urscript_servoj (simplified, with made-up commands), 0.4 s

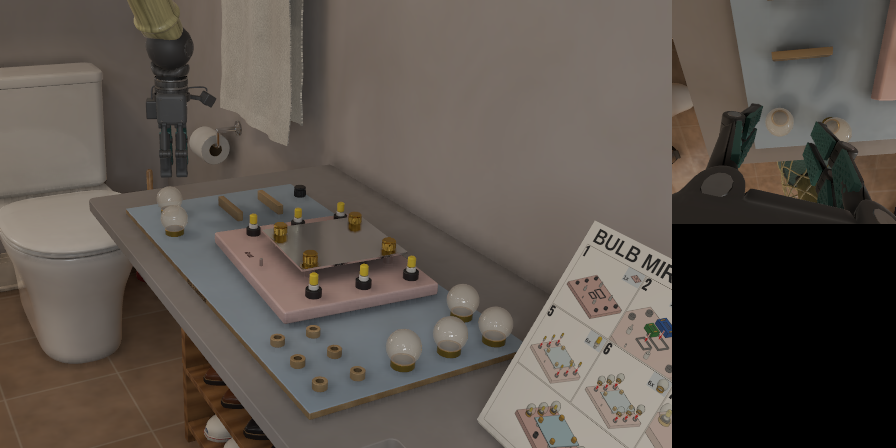R joints 142 -10 23 106 -11 -36 65, 676 43 120, 0 0 -100, -53 -85 0, 65. Torso joints 568. Camera -125 -1363 652, 61 70 -38, 76 -65 4
servoj([2.4832, -0.1738, 0.3946, 1.8497, -0.1942, -0.6294, 1.1310])
rq_move(107)
set_torso([0.568])

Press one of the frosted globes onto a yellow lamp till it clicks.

servoj([2.4575, -0.1907, 0.4009, 1.8569, -0.2001, -0.5952, 1.1180])
